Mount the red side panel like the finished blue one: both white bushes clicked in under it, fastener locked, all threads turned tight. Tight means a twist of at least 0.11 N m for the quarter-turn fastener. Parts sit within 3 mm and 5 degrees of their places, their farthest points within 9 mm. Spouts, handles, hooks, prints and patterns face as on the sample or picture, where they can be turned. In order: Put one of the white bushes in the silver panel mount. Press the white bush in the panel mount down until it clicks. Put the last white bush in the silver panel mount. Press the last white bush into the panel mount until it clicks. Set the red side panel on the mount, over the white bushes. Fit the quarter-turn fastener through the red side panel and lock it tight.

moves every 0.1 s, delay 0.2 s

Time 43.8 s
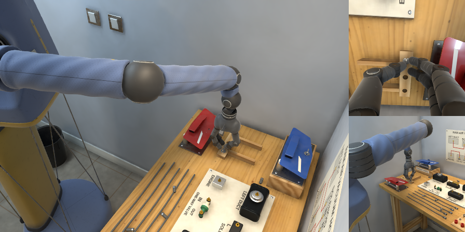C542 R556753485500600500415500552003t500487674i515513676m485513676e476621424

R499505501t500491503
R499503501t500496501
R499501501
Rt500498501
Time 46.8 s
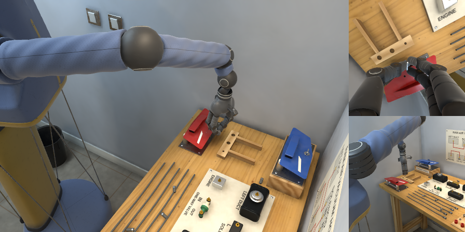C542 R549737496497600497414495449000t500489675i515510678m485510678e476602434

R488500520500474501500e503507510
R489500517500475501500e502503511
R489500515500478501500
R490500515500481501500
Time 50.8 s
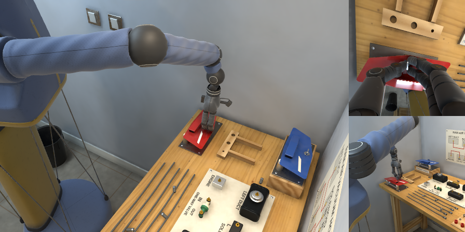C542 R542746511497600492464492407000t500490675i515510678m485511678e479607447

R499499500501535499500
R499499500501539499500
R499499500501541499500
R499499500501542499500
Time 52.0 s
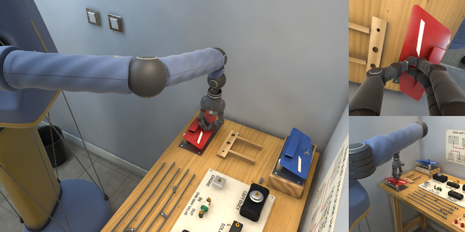C542 R542747510497600501406497534000t500490675i515510678m485510677e478622432

R498498500500512500500
R498498500500509500500
R498498500500507499500
hold
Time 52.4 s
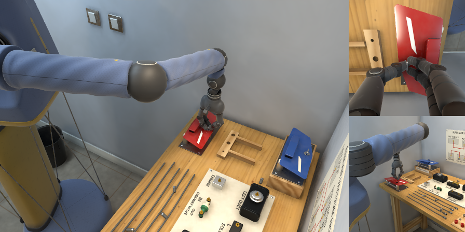C542 R542747510497600502419497558000t500490675i515510678m485510678e478625430

R499498501500499500500
hold
hold
hold
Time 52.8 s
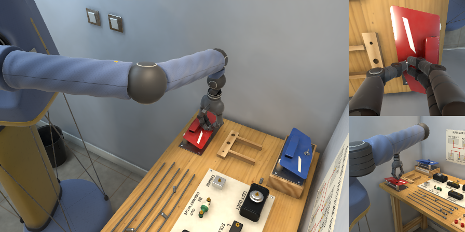C542 R542747510497600502421496562000t500490675i515509678m485511678e478626430

hold
Rt500520489i500484492m500482492e500499503
Rt500505498i500496499m500495499e501493503
R498497501t500499500i500501500m500501500
R498496500t500498500i500503500m500502500e500493503
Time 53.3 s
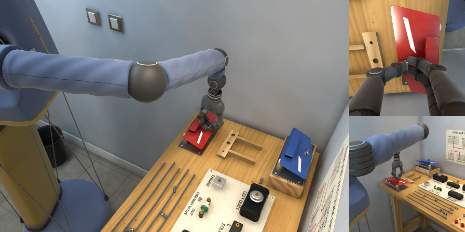C542 R542747510496600502421496561000t500490675i515509678m485511678e478625430

R499494500t500498500i500504500m500503500e500492503
R499490501t500496500i500507500m500505500
R499482501t500485500i500514500m500513499
R498475501500499498500t500480500i500519500m500518499
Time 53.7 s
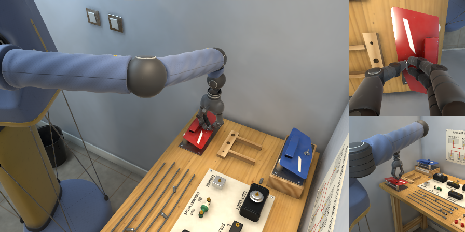C542 R542746510497600502421496562004t500486676i515513678m485514678e478621431

R493469499502500492500m500515500
R486466497503500486500t500492500
R479467494504500484500
R475469494505500483500e482494449
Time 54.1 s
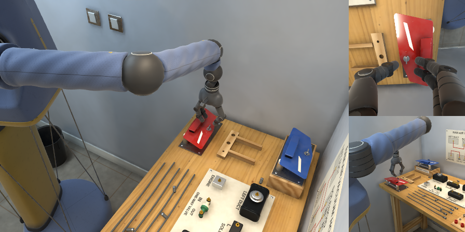C542 R540735509506600504421502562041t500467676i515531678m485531678e476615425

R474471494505500483500
R475473494505500484500
R478477496504500486500
R483481496503500489500
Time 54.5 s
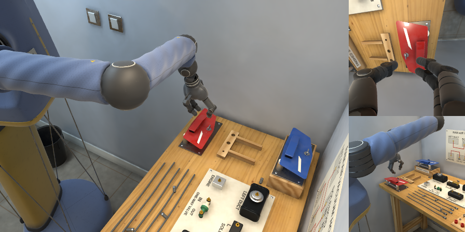C542 R531721506531594510424519562044t500466676i515532678m485533678e469609404

R488487498502500493500
R493493499501500496500
R496497501
hold
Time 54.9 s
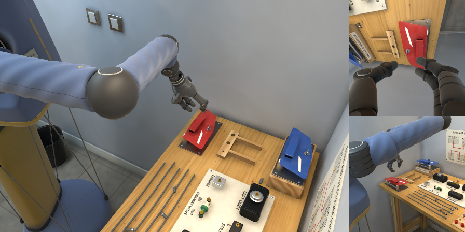C542 R525714505545588514427527563044t500466676i515533678m485533678e463607393

hold
hold
hold
hold
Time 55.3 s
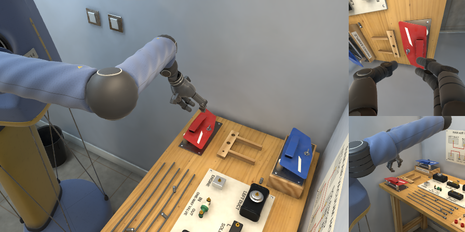C542 R524714505546588514427528563044t500466676i515533678m485533678e462607392

hold
hold
hold
hold
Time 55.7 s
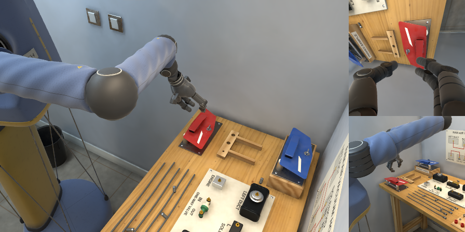C542 R524714504546588514427528563044t500466676i515533678m485533678e462607392

done
